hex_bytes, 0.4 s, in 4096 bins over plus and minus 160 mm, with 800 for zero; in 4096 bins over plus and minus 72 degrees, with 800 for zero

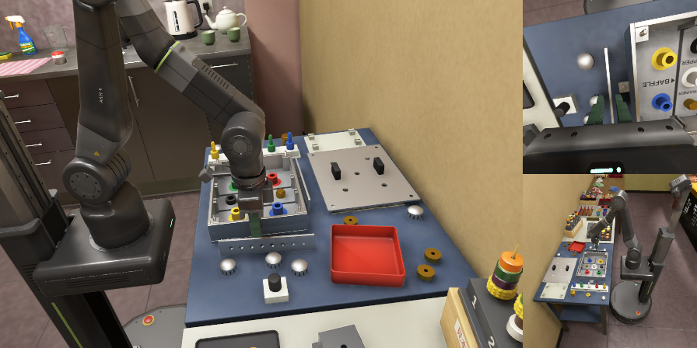R -64 536 609, 0 100 0, 1 0 100, 20. Base. Camera 608, -5 54 84, 100 10 0

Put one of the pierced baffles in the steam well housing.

82480D8A3800800800D0B800800800
